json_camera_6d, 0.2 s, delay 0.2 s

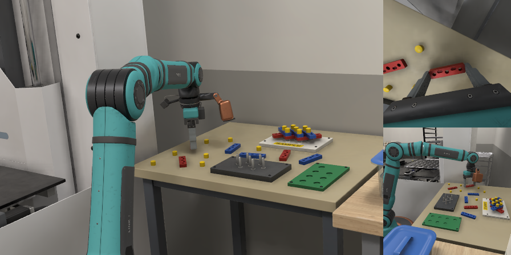R 5 47 1899, 8 97 25, -1 -25 97, 82. Camera 549, -8 -96 -25
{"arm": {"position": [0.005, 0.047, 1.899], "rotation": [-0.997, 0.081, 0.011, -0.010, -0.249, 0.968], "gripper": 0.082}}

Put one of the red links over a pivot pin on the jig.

{"arm": {"position": [0.039, 0.007, 1.825], "rotation": [-0.935, -0.012, 0.354, 0.345, -0.262, 0.902], "gripper": 0.071}}
